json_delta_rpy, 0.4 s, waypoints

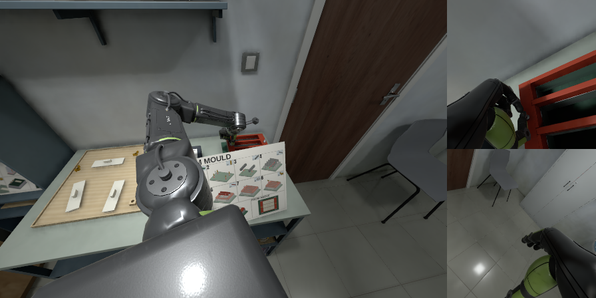R 331 -379 1210, 0 0 -100, 100 1 0, 96, tips 15 -12 123, 21 106 124, 4 106 125, -13 107 122, -28 104 102. L 343 633 893, -1 -3 -100, -3 -100 3, 2, tips 17 -34 106, 18 -58 110, 6 -44 64, -10 -42 57, -22 -41 52. Base. Head 66 43. Camera 54 76 1435, 30 67 -68, 91 -41 0

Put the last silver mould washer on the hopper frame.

{"right": {"position": {"x": 0.3, "y": 0.2, "z": 0.0}, "thumb": {"thumb_x": 0.0, "thumb_y": 0.1, "thumb_z": 0.0}}, "left": {"position": {"x": -0.2, "y": -0.3, "z": -7.2}, "grip": 0.00, "thumb": {"thumb_x": -0.3, "thumb_y": -3.8, "thumb_z": -2.0}, "index": {"index_x": 1.2, "index_y": 7.2, "index_z": -4.1}, "middle": {"middle_x": 0.0, "middle_y": -0.1, "middle_z": 0.0}, "ring": {"ring_x": -0.2, "ring_y": -0.2, "ring_z": -0.3}, "little": {"little_x": 0.9, "little_y": 0.9, "little_z": 0.6}}}
